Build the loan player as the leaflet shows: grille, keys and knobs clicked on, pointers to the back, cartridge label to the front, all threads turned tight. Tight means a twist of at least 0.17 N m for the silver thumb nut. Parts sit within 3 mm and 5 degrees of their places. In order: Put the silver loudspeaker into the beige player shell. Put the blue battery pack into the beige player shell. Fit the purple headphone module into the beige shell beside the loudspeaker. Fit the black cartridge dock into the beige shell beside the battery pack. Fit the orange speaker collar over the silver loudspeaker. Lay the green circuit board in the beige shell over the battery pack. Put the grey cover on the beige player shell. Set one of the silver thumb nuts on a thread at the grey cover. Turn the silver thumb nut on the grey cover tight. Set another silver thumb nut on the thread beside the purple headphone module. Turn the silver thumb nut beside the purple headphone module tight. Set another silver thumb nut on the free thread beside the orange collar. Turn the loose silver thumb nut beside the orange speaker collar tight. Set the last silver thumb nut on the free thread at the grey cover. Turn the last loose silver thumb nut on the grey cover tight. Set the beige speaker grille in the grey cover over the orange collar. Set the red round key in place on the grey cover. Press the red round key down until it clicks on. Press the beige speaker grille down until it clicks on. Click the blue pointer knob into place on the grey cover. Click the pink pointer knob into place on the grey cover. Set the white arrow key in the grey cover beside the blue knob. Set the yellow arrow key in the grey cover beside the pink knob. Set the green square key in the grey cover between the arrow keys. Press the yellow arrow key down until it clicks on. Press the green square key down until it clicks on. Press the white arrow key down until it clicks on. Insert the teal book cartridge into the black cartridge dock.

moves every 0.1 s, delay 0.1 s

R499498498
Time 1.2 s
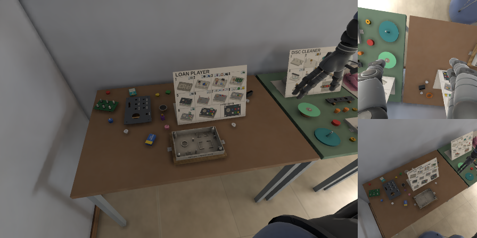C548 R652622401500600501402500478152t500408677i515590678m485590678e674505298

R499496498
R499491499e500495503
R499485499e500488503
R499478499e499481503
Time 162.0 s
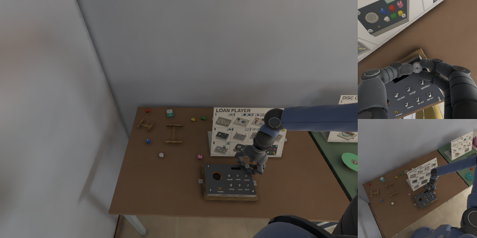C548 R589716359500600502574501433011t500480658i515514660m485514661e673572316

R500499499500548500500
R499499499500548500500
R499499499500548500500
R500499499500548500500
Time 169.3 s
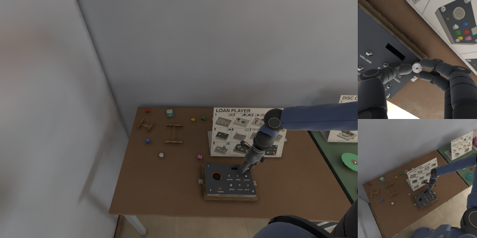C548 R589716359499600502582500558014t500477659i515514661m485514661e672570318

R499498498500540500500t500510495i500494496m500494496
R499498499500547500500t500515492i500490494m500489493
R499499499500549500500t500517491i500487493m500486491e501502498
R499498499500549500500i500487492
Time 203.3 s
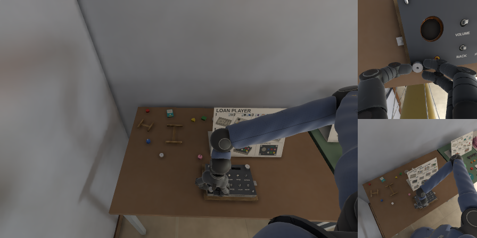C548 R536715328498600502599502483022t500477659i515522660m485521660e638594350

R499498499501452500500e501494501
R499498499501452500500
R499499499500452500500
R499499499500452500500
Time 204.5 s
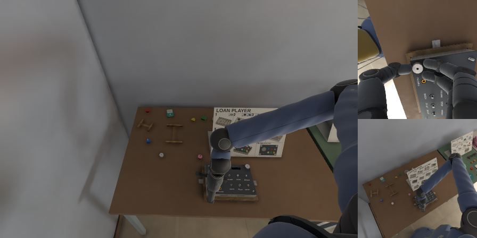C548 R536716328498600501525499597022t500477659i515522660m485521660e637591352

R500499499500501500500i500495500
R499499499500503500500t500498500i500495500m500495500
R499499499500508499500i500495500m500495500
R499499499500515499500i500495500m500495500
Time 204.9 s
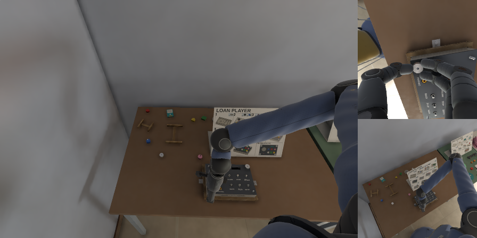C548 R536716328498600501528499596014t500479659i515516660m485516660e637591352

R499499499500529500500t500501500i500500499m500499500
R500499498501541500500t500508497i500497498m500495497e506501495
R500499498501547500500t500514492i500492495m500490494
R499499499500549500500t500518490i500487493m500486492
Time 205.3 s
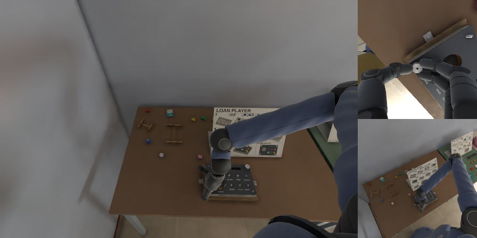C548 R536716328499600502568500573012t500479659i515514660m485515661e637592351

R499499499500549500500
R499499499500548500500t500517490i500486492m500485491e505501496
R499499499500548500500
R499499499500548500500t500517490
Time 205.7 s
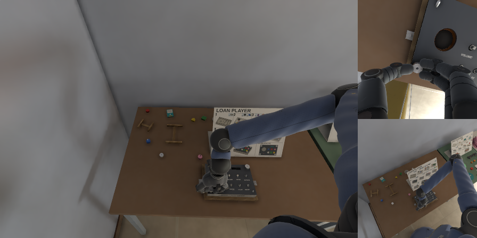C548 R536716329499600502599501510012t500480658i515514660m485515661e638594350

R499499499500549500500
R499499499500549500500e505502495
R499499498500548500500
R499499498500548500500
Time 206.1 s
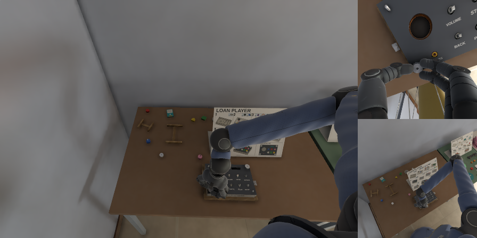C548 R536716329499600502586502450012t500480658i515514660m485515661e638595349

R499499498500549500500e505502495
R499499499500548500500
R499499499500548500500
R499499499500548500500e505502495
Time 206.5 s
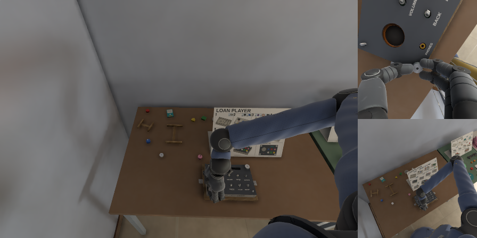C548 R536716329498600502525502403012t500480658i515514660m485515661e639597348

R499499499500549500500
R499499499500549500500
R499499498500548500500e504500496
R499499498500548500500
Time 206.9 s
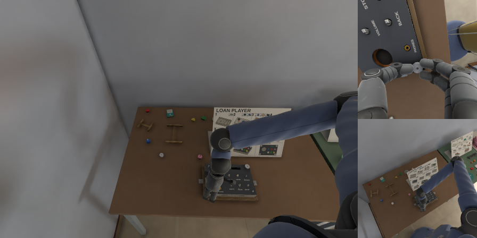C548 R536716329498600502455501411012t500480658i515514660m485515661e640598347

R499499499500548500500
R499499499500549500500
R499499499500549500500
R499499499500548500500e503501496
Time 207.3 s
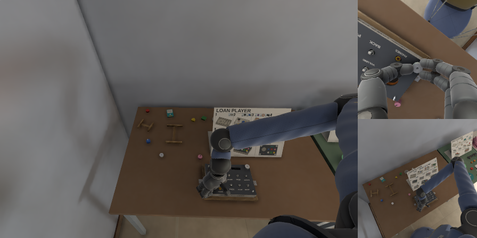C548 R536716329498600502408499462012t500480658i515514660m485515661e640600346

R499499499500548499500
R499499499500548499500
R500499499500548500500e505500495
R500499498500548500500
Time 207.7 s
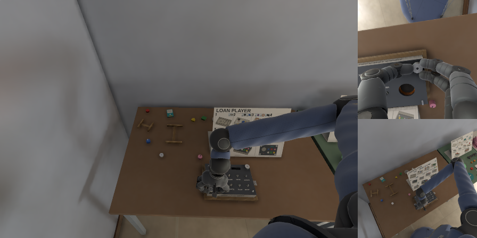C548 R536716329499600502403498523012t500480658i515514660m485515661e640601345

R500499498500549500500
R499499498500549500500
R499499499500548500500e504501496
R499499499500547500500i500485492m500484490
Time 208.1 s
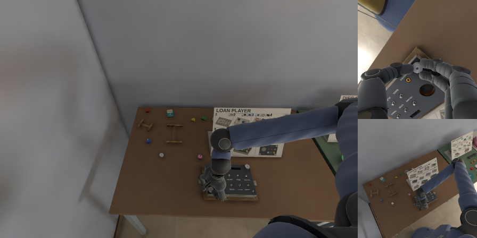C548 R536716328498600502449498586012t500480658i515514660m485515661e641602343

R499499499500532500500
R499499499500513500500
Rt500516491i500486493
Rt500513493i500489494m500487492
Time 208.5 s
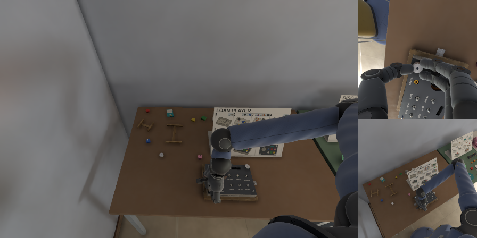C548 R536716329498600502484498599012t500480659i515514660m485515661e642603343

Rt500510495i500491496m500489494
R499499499500498499500t500504498i500496498m500495497
R499499499500493499500t500499500i500501500m500501500
R499499499500479500500t500498500i500502500m500502500
R499499499500462500500t500497500i500503500m500504500e504495499
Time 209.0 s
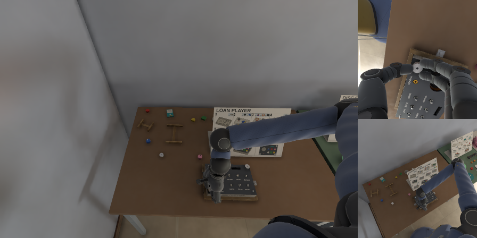C548 R536716329499600502476498597013t500479659i515514660m485515661e641603344

R499499499500453500500t500496500i500505500m500505500
R499499499500451500500t500496500i500506500m500505500
R499499499500451500500e503495500
R500498499501451500500t500501500
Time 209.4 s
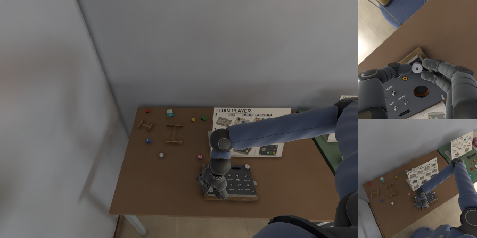C548 R536716328499600501421498561023t500475659i515520660m485520661e641602344

R499498499501451500500t500502500
R500499499500451500500m500500499e502495500
R499499499500452500500
R499498499500452500500t500501500
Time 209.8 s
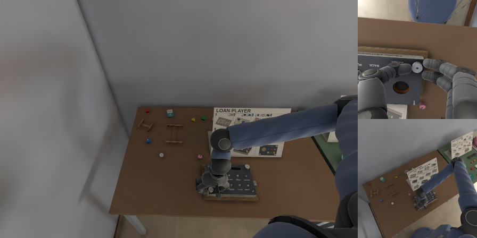C548 R536716329498600502400498493023t500476659i515522660m485521660e641601345

R499498499500451500500e502494501
R499499499500451500500
R499499499500451500500
R499499498500451500500
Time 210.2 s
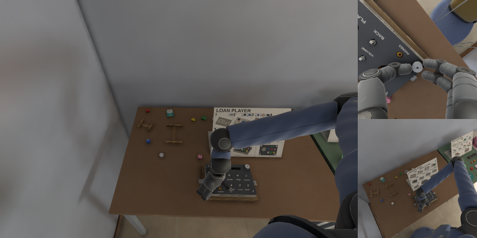C548 R536716329498600501429500429022t500477659i515522660m485521660e640599346

R499499499501451500500e501495501
R499499499501451500500
R500498499500451500500
R500498499500452500500
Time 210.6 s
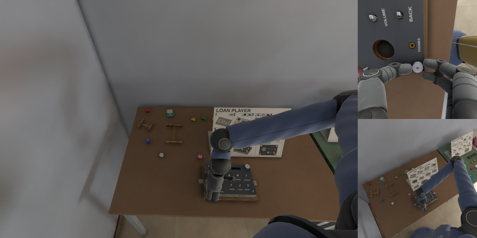C548 R536716329498600502494502400022t500477659i515522660m485521660e639598347

R499499499501452500500e501494501
R499499499501451500500
R499498499500451500500
R499499499500451499500
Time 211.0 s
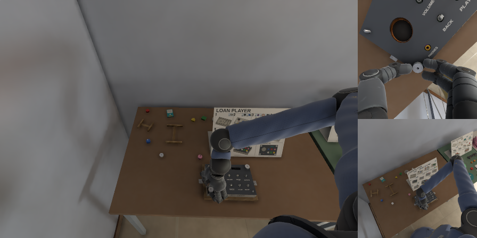C548 R536716329498600502554503416022t500477659i515522660m485521660e639596348

R499499499500451500500e501495501
R499499499500451500500
R499498499500451500500
R499499498500451500500e502495500
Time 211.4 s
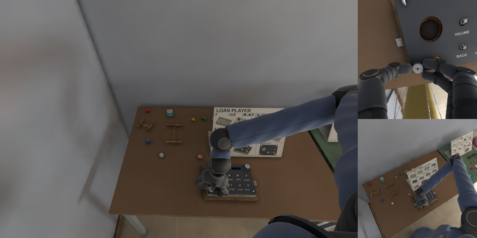C548 R536716329499600501598502481022t500477659i515522660m485521660e638595350

R499499498501451500500
R499498499501452500500
R499498499500452500500e503495500
R500499499500451500500
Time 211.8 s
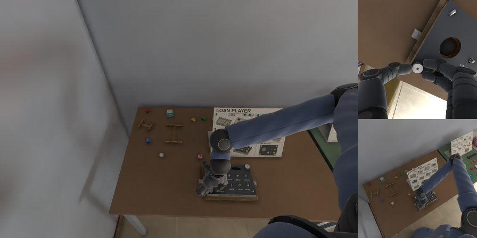C548 R536716329499600502587500550022t500477659i515522660m485521660e637594351

R500499499500451500500
R499499499500451500500e502493501
R499499499500464500500
R499498499500483500500
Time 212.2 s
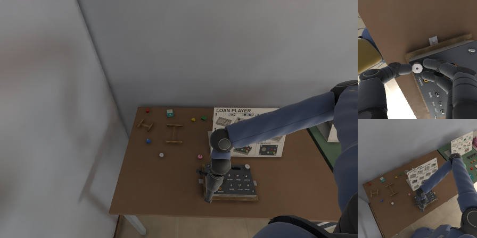C548 R536716329498600502534499594022t500477659i515522660m485521660e637592352

hold
hold
Rt500501500i500499500m500499500
R499500498t500505500i500495500m500495500
hold
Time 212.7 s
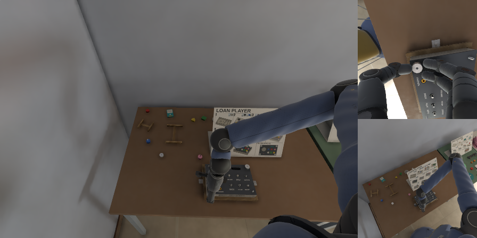C548 R536716329498600502526499597022t500477659i515522660m485521660e637591352

R499499499500502499500t500499500i500495500m500495500
R500499499500503499500i500495500m500495500
R500499499500508500500i500495500m500501500
R499499499500515500500i500495500
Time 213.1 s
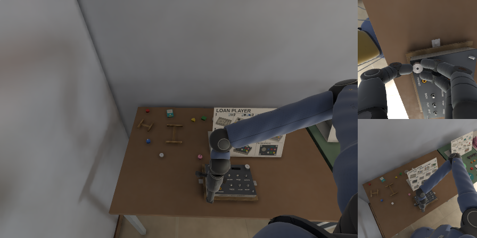C548 R536716328499600501528499596015t500478659i515516660m485516660e636591353

R499499498500529500500t500507497i500496497m500495497
R499499498500541500500t500513493i500492494m500489495
R500499498500547500500t500517491i500488492m500485493e505501495
R500499499501548500500
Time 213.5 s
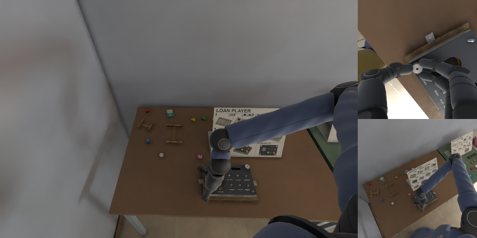C548 R536716328499600501563500578012t500480658i515513660m485516660e637593351

R500499498500548500500t500516492i500487493m500484493
R499499498500549500500i500487492
R499499498500549500500t500516491m500484492e504502496
R499500498500548500500
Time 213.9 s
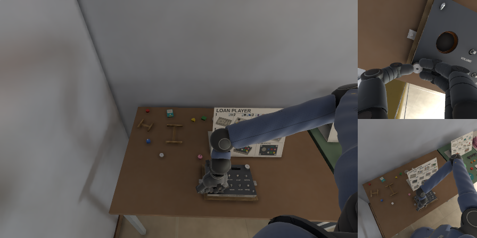C548 R537716328499600501598501517011t500480658i515513660m485516660e638594350

R499500498500548500500
R499499498500548500500
R499499498501548500500e504502495
R498500498501548500500
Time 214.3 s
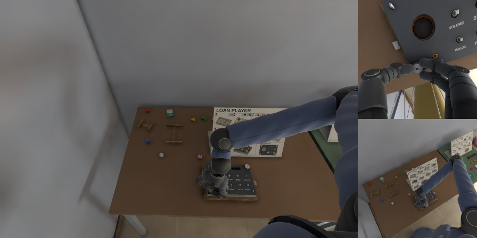C548 R537716328498600501586502449011t500480658i515513660m485516660e639595349

R498499499500548500500
R498499499500549500500
R499499499500549500500e503501496
R499499498500548500500
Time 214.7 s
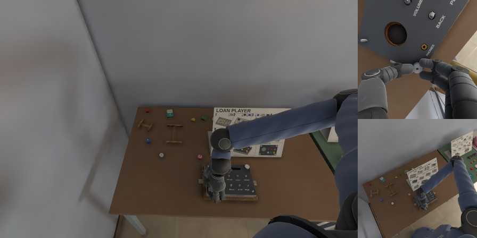C548 R536716328498600501540502409011t500481658i515513661m485516660e639597348

R499499499500548500500
R499499499500548499500
R499499499500548499500e502501498
R499499499500548499500
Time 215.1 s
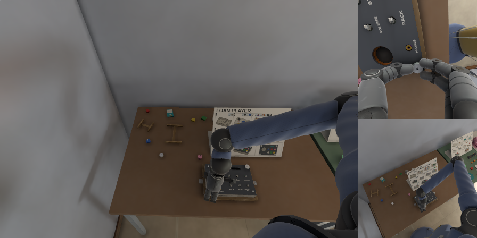C548 R536716328498600501462501407011t500481658i515513661m485516660e640598347

R499499499501549500500
R499499499501549500500
R499499499500548500500e503500497
R499499499500548499500
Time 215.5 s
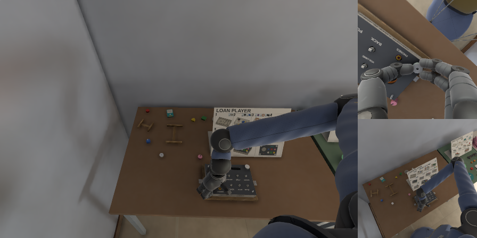C548 R536716328498600502411499455011t500481658i515513661m485516660e641600345

R500499499500548499500
R500499499500549500500
R500499499500548500500
R500499499500548500500e504500496
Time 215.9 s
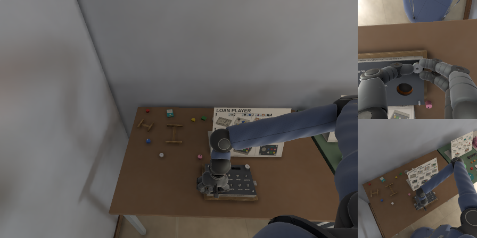C548 R536716328498600502403498524011t500481658i515513661m485516660e641601345

R499499499500548500500
R499499499500548500500m500483490
R499499499499548500500
R500499499499547500500e504500496
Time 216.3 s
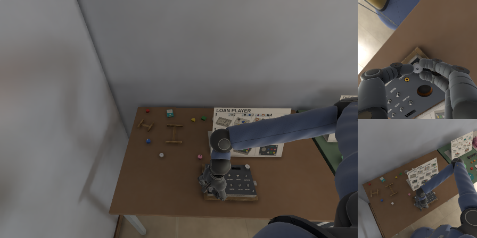C548 R536716328499600502442497581011t500481658i515513661m485516660e641603344

R500499498500533500500
hold
R500499498500502500500
hold
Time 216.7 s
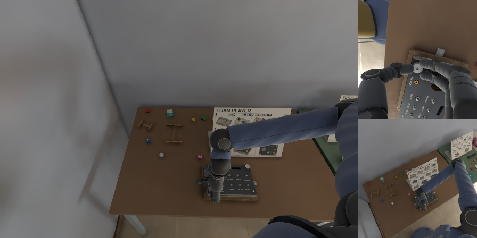C548 R536716328498600502485498599011t500481658i515513661m485516660e641603343

Rt500513493i500488493m500485492
R500499498500497500500t500506497i500495497m500494497
R500499498500493500500t500499500i500501500m500501500
R500499499500478500500t500498500i500502500m500502500
R500499499500462500500t500496500i500503500m500503500
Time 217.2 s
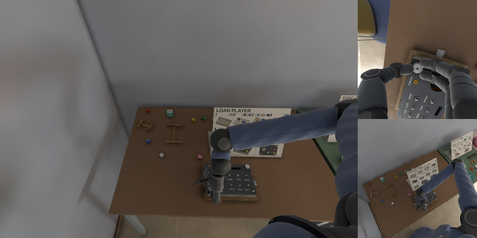C548 R536716328498600502481498598012t500480658i515514661m485516661e641603343

R499499499500454500500t500496500i500504500m500505500e502494501
R499499499500452500500t500496500i500508499
R499499499500452500500t500499500
R499499499500452500500t500501501i500504500
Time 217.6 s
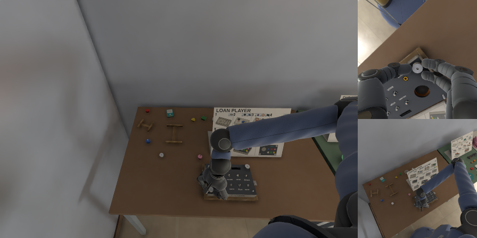C548 R536716328498600502422498562022t500475658i515520660m485521660e641602344

R499499499500452500500i500501500e501495501
R499498499500452500500t500501500i500499500
R499498499500452500500
R499499498501452500500e502495500
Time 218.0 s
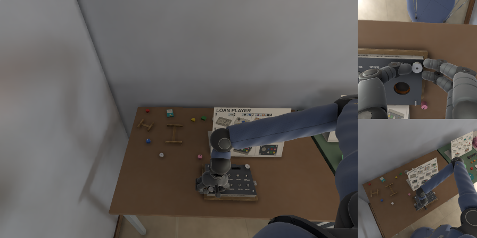C548 R536716329498600501400498506023t500476659i515522660m485521661e641600345

R499499498501452500500
R499498499500453500500
R499499499500453499500
R499499499500452500500t500501500e501494501
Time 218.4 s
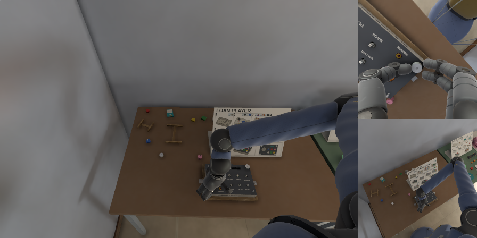C548 R536716328498600502426500433022t500476658i515522660m485521661e640599346

R499499499500452500500
R499499499500452500500
R500499498500452500500
R499498499501452500500e502495500
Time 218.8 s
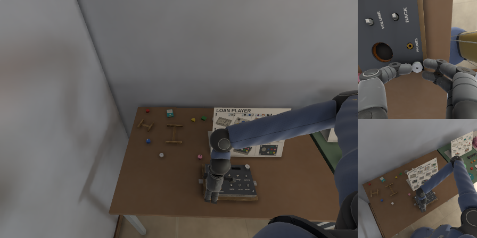C548 R536716328498600501487501401022t500477658i515522660m485521661e639598347

R499498499501452500500
R499499499500452500500
R499499498500452500500e502494501
R499499499500453500500
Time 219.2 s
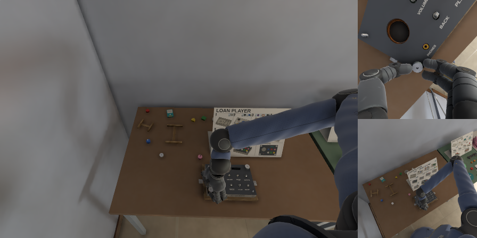C548 R536716328498600502554502416022t500477658i515522660m485521661e639597348

R499499499500453500500
R499499499500452500500
R499498499501452500500
R500498499501452500500e501493501
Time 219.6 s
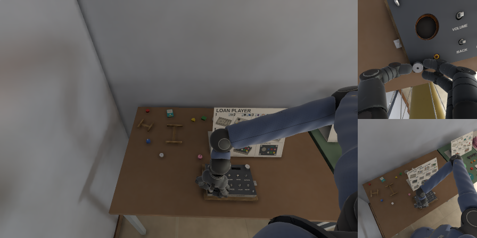C548 R536716328498600501593502463022t500477658i515522660m485521661e638595349

R500499498500452500500
R499499499500452500500
R499499499500453500500
R499499499500452500500
